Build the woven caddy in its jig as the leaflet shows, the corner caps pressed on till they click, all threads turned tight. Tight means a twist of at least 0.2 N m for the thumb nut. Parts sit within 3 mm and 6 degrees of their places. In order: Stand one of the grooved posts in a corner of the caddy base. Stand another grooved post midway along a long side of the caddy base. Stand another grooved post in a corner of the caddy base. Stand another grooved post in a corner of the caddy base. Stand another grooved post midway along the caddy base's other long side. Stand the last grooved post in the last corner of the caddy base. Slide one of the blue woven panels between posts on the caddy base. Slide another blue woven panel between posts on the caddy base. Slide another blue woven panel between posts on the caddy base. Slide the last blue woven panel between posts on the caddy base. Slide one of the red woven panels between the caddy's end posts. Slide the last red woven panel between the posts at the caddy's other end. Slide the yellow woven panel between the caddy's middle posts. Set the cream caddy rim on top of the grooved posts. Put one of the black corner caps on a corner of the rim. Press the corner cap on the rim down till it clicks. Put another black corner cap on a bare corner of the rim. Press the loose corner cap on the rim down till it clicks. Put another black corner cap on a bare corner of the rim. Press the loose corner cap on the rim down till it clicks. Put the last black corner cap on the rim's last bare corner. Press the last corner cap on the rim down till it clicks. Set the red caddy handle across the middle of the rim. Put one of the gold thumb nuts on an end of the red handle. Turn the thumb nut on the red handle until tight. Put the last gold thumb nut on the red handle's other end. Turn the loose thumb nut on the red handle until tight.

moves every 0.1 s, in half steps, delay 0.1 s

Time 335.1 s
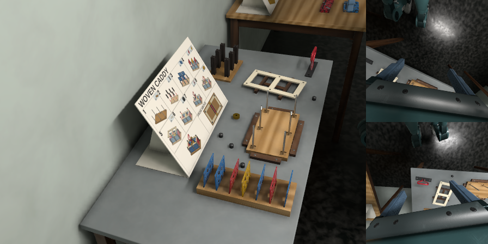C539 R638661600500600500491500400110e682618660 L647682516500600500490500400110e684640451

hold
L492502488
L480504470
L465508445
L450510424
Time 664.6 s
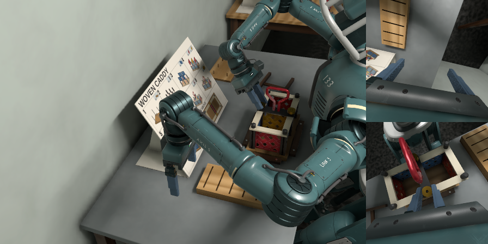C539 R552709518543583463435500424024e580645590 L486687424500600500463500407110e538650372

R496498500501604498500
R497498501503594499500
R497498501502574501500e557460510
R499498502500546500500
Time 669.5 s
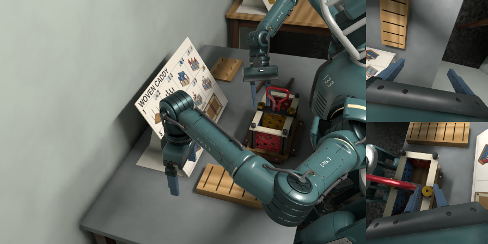C539 R551709518503583444400500495033e600638600 L486687424500600500463500407110e538650372

R504502500500394500500e415532461
R504502502500386500500
R506500502500382500500e407514429
R505502504500382500500
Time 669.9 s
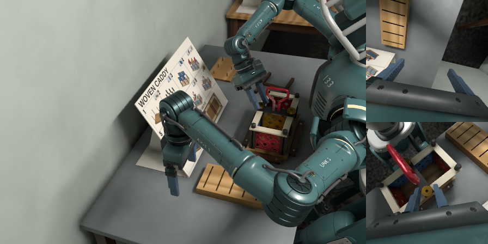C539 R552709518540583462431500428033e584645593 L486687423500600500463500407110e538650372

R505502504499382502500e428504421
R502502505499384502500
R499500506502390501500
R500500504502400501500e464494437
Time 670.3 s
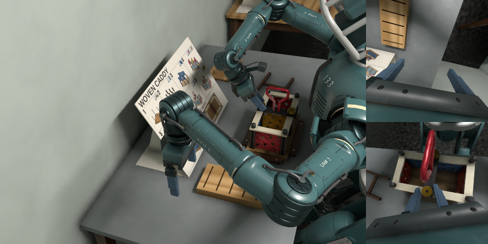C539 R552709519555583504508500400033e568647577 L486687423500600500463500407110e538650372

R500500504500422500500
R499500502500450500467
R499502502500486500500
R500500500500518500500
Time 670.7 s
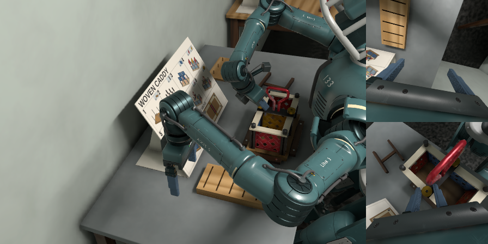C539 R552709520547583530553500415026e563646567 L486687424500600500463500407110e538650372

R501500498500548500500
R501500498500568500500e521498537
R502500496500582500500
R502500496500588500500
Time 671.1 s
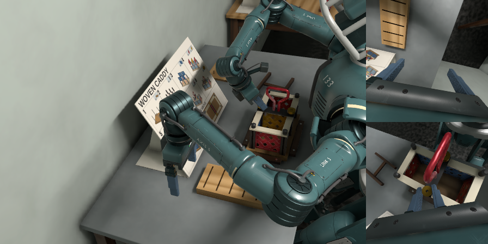C539 R552709519555583511520500402023e565647571 L486687424500600500463500407110e538650372

R500500496498590499500e545498563
R499498497498590499500
R499498497500590500500
R499498497500590500500e565490561
